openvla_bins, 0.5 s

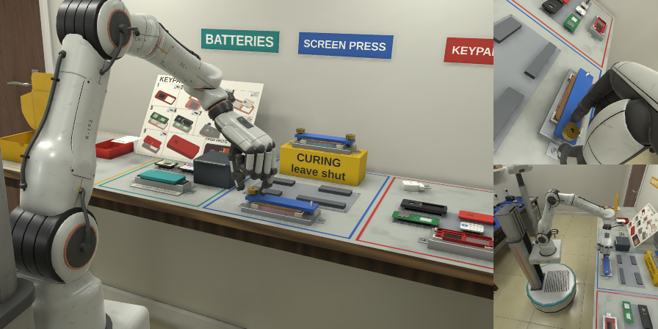R 12 54 1224, -3 96 29, 89 16 -44, 23, tips 21 36 176, 21 98 178, 9 62 102, -14 58 90, -31 56 83. Base. Camera 463, 2 -96 -29

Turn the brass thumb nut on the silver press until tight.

128 128 127 131 21 97 43 128 128 128 128 128 128 128 127 129 128 128 130 128 127 130 128 128 128
